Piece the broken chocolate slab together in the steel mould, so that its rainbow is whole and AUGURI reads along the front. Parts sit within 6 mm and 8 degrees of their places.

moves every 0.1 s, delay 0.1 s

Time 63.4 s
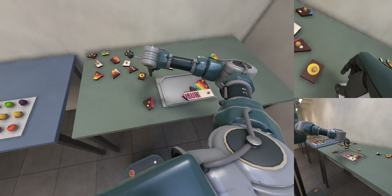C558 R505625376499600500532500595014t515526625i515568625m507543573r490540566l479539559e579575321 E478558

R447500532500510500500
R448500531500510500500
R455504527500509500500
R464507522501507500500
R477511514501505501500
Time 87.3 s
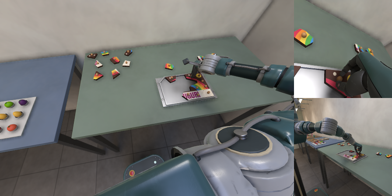C558 R572631376498600507527494596005t516533625i516562626m507545564r490542557l479541552e614553288 E478558

R499485499t500493500i500506500m500498504r500500503l500500503
R499484499m500498505r500500504l500499503
R499484498i500502500m500498505r500499503l500499503
R500489498r500499502
Rm500500502r500500502l500500502
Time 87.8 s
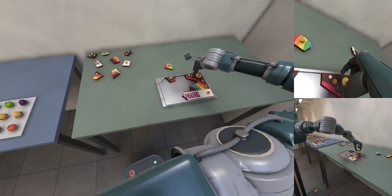C558 R572624376498600507527494596014t515526625i516568626m507542570r490541561l478540556e615550286 E478558

Rm500500502r500500502
R499499499m500500502r500500502l500500502
Rr500500502
Rm500501502r500500502 B501503500
B505511500
Rr500499501l501499501 B511522500
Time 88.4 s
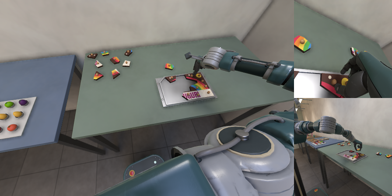C558 R572624376498600507527494596014t515526625i515568626m507542573r490541565l478540558e615550286 E478558

Rr500499501 B518535500
B523546500
B527554500
B529558500
B530560500
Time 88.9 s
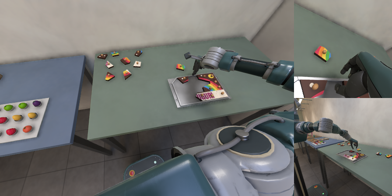C558 R571623376498600507526494596014t515526625i515568626m507543574r490540566l479539559e618550286 E478558

B530560500
B528557499
B525551499
B521542500
B516532500
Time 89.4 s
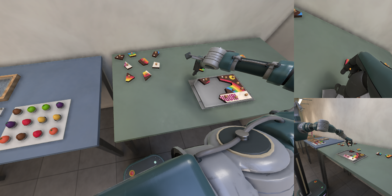C558 R572624376498600507527494596014t515526625i515568626m507543574r490540566l479539559e618550286 E478558

B511520500
B505509500
hold
hold
hold
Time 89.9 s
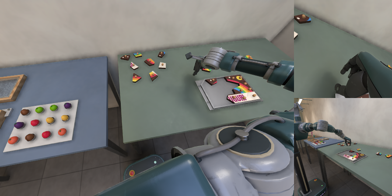C558 R573624376498600507527494596014t515526625i515568626m507543574r490540566l479539559e615550286 E478558

hold
hold
hold
hold
hold
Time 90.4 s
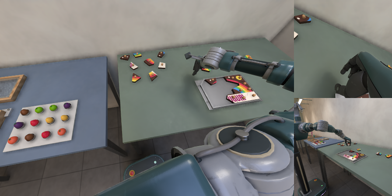C558 R572624376498600507527494596014t515526625i515568626m507543574r490540566l479539559e615550286 E478558

R492499503500497500500
R482499509500492500500
R467499517499486500500
R456499524499481499500
R448499529499477499500
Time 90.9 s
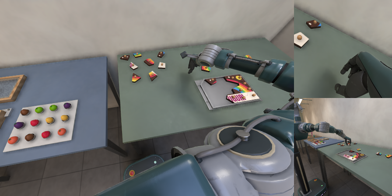C558 R563624381497600505513495599014t515526625i515568626m507543574r490540566l479539559e613554290 E478558

R445499530499476499500
R444499530499475499500
R443499530499475499500
R443499531499475499500
R444498531500475499500e456513537
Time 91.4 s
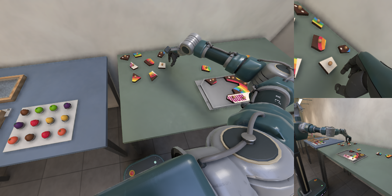C558 R535624397497600501471498596014t515526625i515568626m507543574r490540566l479539559e599567307 E478558

R445499530500475499500
R447500529500476498500
R452505524500479498500
R461509520501483499500
R476513513501489500500
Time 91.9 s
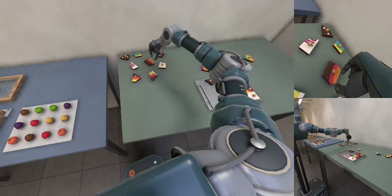C558 R509625411499600499435500576014t515526625i515568626m507543574r490540566l479539559e574572324 E478558

R487512507501494500500
R496508501
hold
R500500498
hold
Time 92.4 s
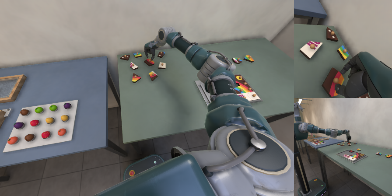C558 R504630414499600500430500571014t515526625i515568626m507543574r490540566l479539559e564575327 E478558

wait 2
R499504498
R499509498t500504500i500496500
R499511498499500499500t500506500i500493500
R499509498
R499506498500500500500t499505500i500493500
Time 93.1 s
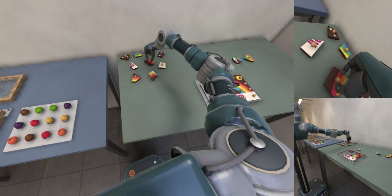C558 R504633414500600499430500571010t516529625i515565626m507543574r490540566l479539559e563576327 E478558

R499503498t500505500i501493500
R500500499t500505500
Rt500502499i501496499
Rt500506498i501492497m500501499r500500498l500500499
Rm500500497r500500497l500500497
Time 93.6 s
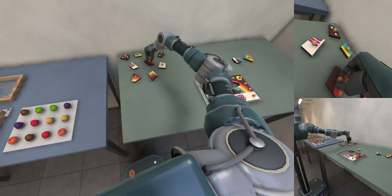C558 R504635414500600499430500571003t515533625i516559627m507543574r490540566l479539559e562577327 E478558

Rt501508498
Rm500500497r500500497
Rm500500497r500500497l501501498
R501494498m500500497l501501498
R503485497500501500500t501508497m500500497r500500497l501501498
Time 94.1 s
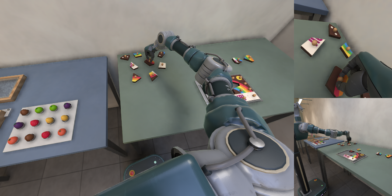C558 R504635414500600499430500571002t515533625i516558626m507543570r490540562l479539556e562577327 E478558

R512474493500507500500m500500497l500500498
R526466486500515500500
R543471480500523500500t501507498i501492497m500501498r500501498l500501498e549484482
R553483476500528500500e551486476
R557495474500531500500e548488472
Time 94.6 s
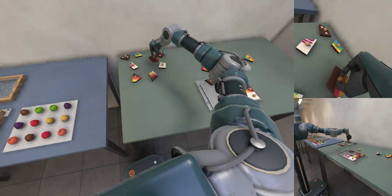C558 R514623410500600499444500583002t515534624i516558626m507544566r490540559l479540553e577572323 E478558

R557499474500532501500m500500499r499501499
R557499475500532501500
R558499475500532500500
R558500474500532500500
R558500474500532500500
